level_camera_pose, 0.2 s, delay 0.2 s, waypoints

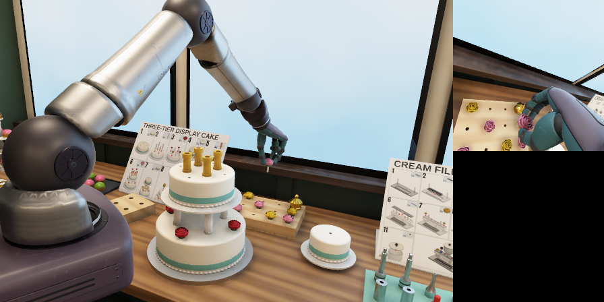R 148 319 1024, 0 100 1, 81 0 58, 22, tips 15 28 124, 24 65 125, 6 65 125, -10 42 56, -22 42 51. Base. Camera 1343, 1 28 96, 100 -4 0
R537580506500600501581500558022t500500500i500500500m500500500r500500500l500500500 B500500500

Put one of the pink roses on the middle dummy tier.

R521562489500600500595500530007t501509498i499496499m500495498r499501500
